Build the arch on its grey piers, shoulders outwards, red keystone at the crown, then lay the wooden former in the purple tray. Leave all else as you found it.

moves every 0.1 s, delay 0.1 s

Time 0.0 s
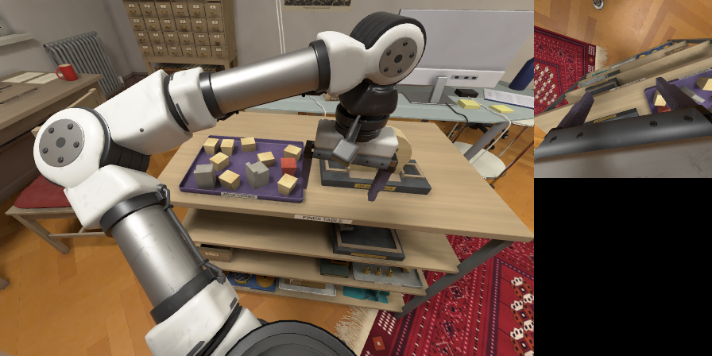C543 R534572323500600500403500526110e449538308

hold
R500498500
R500493500e500493500
R500485500e500485500
R500478500e500478500
R500474500e501476500
R500474500e501476500
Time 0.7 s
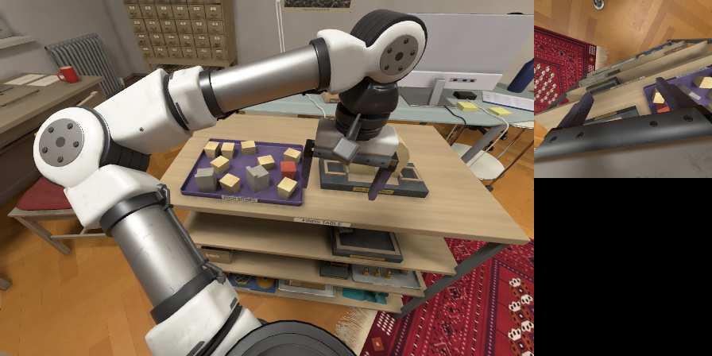C543 R534571323500600500403500526110e449538308

R500475500e501477500
R500478500e500478500
R500478500e500478500
R500479500e500478500
R500478500e500478500
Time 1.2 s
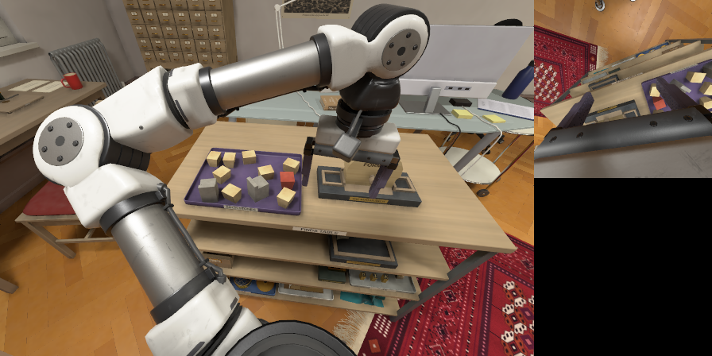C543 R534570323500600500403500526110e449537308

R500478500e500478500
R500478500e500478500
R500479500e500478500
R500482500e499479500
R500488500e499484500
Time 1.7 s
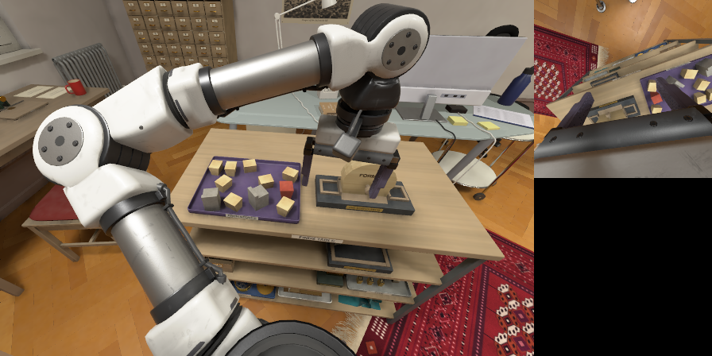C543 R534570323500600500403500526110e449537308

Re499492500
hold
hold
hold
hold
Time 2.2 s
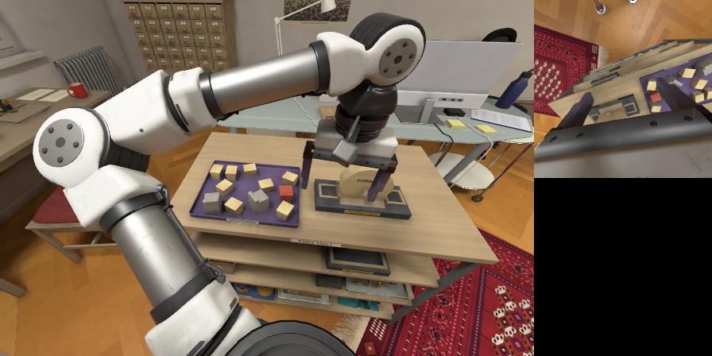C543 R534572323500600500403500526110e449538308

R500499500
B503497506
B511491518
B522483536
B533476551
B540472563
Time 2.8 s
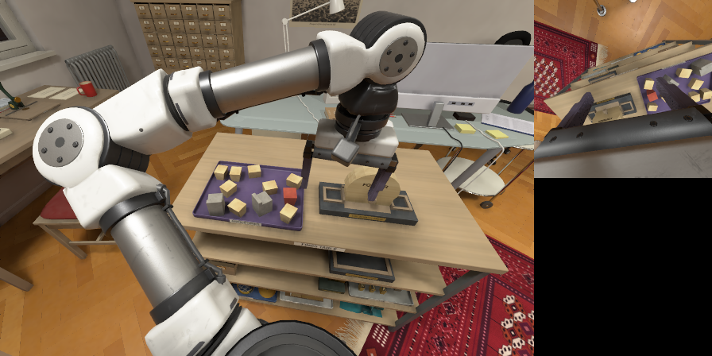C543 R534571323500600501403500526110e449538308

B544469569
B544469571
B542470566
B536474557
B527480544
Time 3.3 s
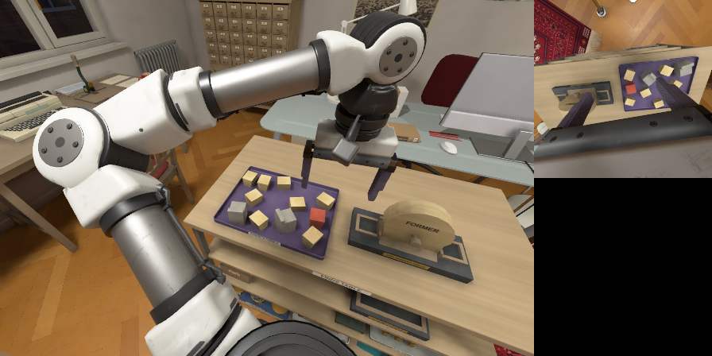C543 R534571323500600500403500526110e449538308

B516488528
hold
hold
hold
hold
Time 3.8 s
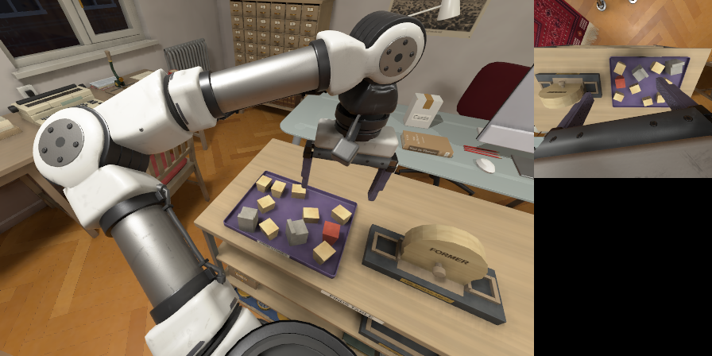C543 R534571323500600500403500526110e449538308

hold
hold
hold
R497510504499496500460
R495519508498491500460
